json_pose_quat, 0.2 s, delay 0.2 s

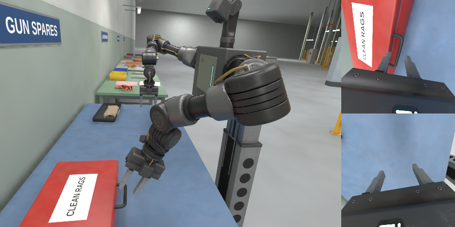R 360 -329 972, 0 0 -100, -100 4 0, 76. L 487 387 919, 48 -1 -88, -88 1 -48, 39. Base. Camera 501 938 1351, -21 -92 -32, -98 20 7
{"right": {"position": [0.360, -0.329, 0.972], "rotation": [0.002, 0.691, -0.723, 0.001], "gripper": 0.076}, "left": {"position": [0.487, 0.387, 0.919], "rotation": [0.172, -0.680, 0.690, -0.179], "gripper": 0.039}, "base": [0.000, 0.000, 0.000]}

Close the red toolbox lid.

{"right": {"gripper": 0.083}, "left": {"position": [0.463, 0.341, 0.949], "rotation": [0.129, -0.693, 0.697, -0.131], "gripper": 0.063}}
